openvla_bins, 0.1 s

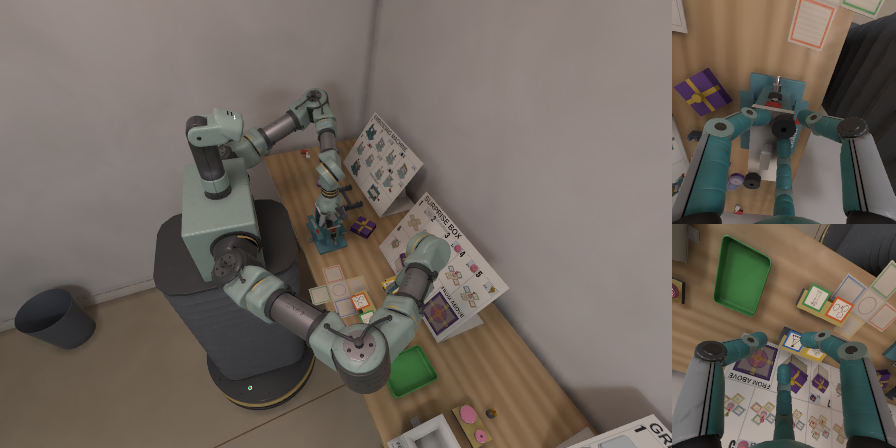R 196 220 870, -4 66 75, -29 -72 63, 44, tips 0 -30 146, 26 15 147, -26 15 147. L -27 -7 1148, -4 65 75, -46 66 -60, 36, tips 0 26 146, 22 -13 147, -22 -13 147. Base. Camera 1008, 4 -66 -75

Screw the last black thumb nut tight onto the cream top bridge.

128 128 128 128 128 128 79 128 128 128 128 128 128 128 128 128 128 128 128 129 100 97 64 128 128 128 128 128 128 128 128 128 128 128 128
